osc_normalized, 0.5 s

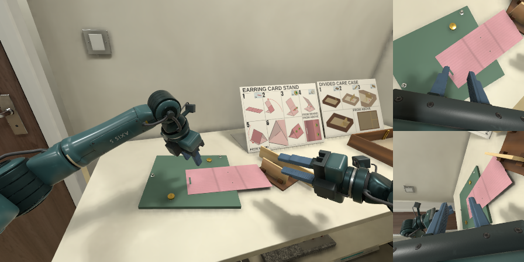R 472 -249 145, 77 60 -23, 6 -41 -91, 40. L 548 -4 116, 32 -30 -90, -68 -73 1, 36. Base. Camera 121 -3 420, 90 -3 -44, -3 -100 0

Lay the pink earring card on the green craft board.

[0.102, -0.091, -0.262, 0.270, 0.474, -0.490, 0.26, 0.093, -0.109, -0.135, 0.069, 0.042, 0.076, 0.35, 0.000, 0.000, 0.000]
